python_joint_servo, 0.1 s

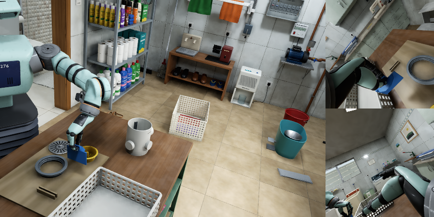R joints 24 48 17 122 -110 43 -132, 519 -247 277, 30 95 -6, 91 -27 30, 81, tips 13 -10 103, 18 89 104, 3 90 105. L joints 82 38 -30 67 -133 100 124, 649 119 154, 1 0 -100, -48 88 0, 0, tips 13 -33 104, 17 -44 105, 4 -44 105. Torso joints 182. Base. Camera 1340 -186 726, -63 62 -47, 62 76 16
right.servo_j([0.412, 0.837, 0.299, 2.136, -1.913, 0.753, -2.307])
right.gripper.move(0.081)
right.move_thumb(0.013, -0.010, 0.103)
right.move_index(0.018, 0.089, 0.104)
right.move_middle(0.003, 0.090, 0.105)
left.servo_j([1.425, 0.671, -0.526, 1.174, -2.313, 1.749, 2.157])
left.gripper.move(0.000)
left.move_thumb(0.013, -0.033, 0.104)
left.move_index(0.017, -0.044, 0.105)
left.move_middle(0.004, -0.044, 0.105)
torso.move(0.182)
base.move(0.000, 0.000, 0.000)

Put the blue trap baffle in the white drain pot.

right.servo_j([0.411, 0.837, 0.298, 2.136, -1.915, 0.753, -2.306])
left.servo_j([1.422, 0.786, -0.507, 1.188, -2.240, 1.823, 2.061])
left.move_thumb(0.014, -0.045, 0.099)
left.move_index(0.016, -0.034, 0.101)
left.move_middle(0.004, -0.040, 0.103)
